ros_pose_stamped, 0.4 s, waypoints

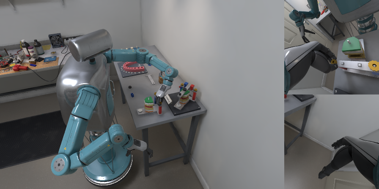R 317 -395 112, -9 0 -100, 100 0 -9, 96, tips 15 -12 123, 21 106 124, 4 106 125. L 479 -12 118, 0 0 -100, 63 77 0, 13, tips 15 -32 124, 24 -59 126, 6 -60 125. Base. Camera 343 -911 963, 1 76 -65, 100 -5 -4
right_pose: {position: {x: 0.3173, y: -0.3951, z: 0.1118}, orientation: {x: -0.706, y: -0.707, z: 0.031, w: 0.032}}
right_gripper: {position: 0.0960}
right_thumb: {thumb_x: 0.0150, thumb_y: -0.0120, thumb_z: 0.1231}
right_index: {index_x: 0.0212, index_y: 0.1056, index_z: 0.1243}
right_middle: {middle_x: 0.0040, middle_y: 0.1063, middle_z: 0.1253}
left_pose: {position: {x: 0.4795, y: -0.0122, z: 0.1184}, orientation: {x: 0.336, y: 0.942, z: 0.000, w: 0.001}}
left_gripper: {position: 0.0132}
left_thumb: {thumb_x: 0.0149, thumb_y: -0.0316, thumb_z: 0.1236}
left_index: {index_x: 0.0241, index_y: -0.0592, index_z: 0.1263}
left_middle: {middle_x: 0.0061, middle_y: -0.0604, middle_z: 0.1253}
base: {forward: 0.0000, left: 0.0000, turn_left: 0.000}

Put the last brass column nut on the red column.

right_pose: {position: {x: 0.3177, y: -0.3949, z: 0.1115}, orientation: {x: -0.706, y: -0.707, z: 0.031, w: 0.032}}
left_pose: {position: {x: 0.4808, y: -0.0127, z: 0.1191}, orientation: {x: 0.608, y: 0.794, z: -0.001, w: -0.003}}
left_gripper: {position: 0.0000}
left_thumb: {thumb_x: 0.0146, thumb_y: -0.0428, thumb_z: 0.1201}
left_index: {index_x: 0.0221, index_y: -0.0502, index_z: 0.1223}
left_middle: {middle_x: 0.0060, middle_y: -0.0544, middle_z: 0.1230}
base: {forward: 0.0000, left: -0.0001, turn_left: 0.000}
